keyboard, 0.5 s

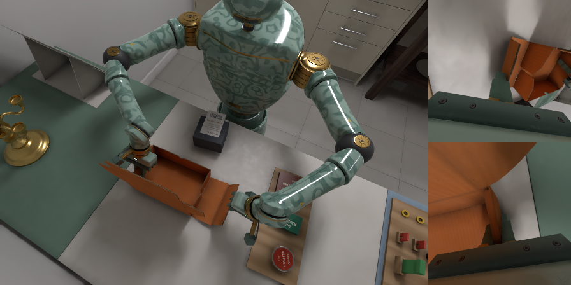R -271 782 276, -19 89 -41, -91 0 42, 9. L 63 740 155, -45 87 21, -79 -50 36, 0. Base. Camera 803, 1 88 47, 100 -1 0

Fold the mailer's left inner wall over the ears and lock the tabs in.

R> x2 L> a47 r19 w22 i3 j7 z48
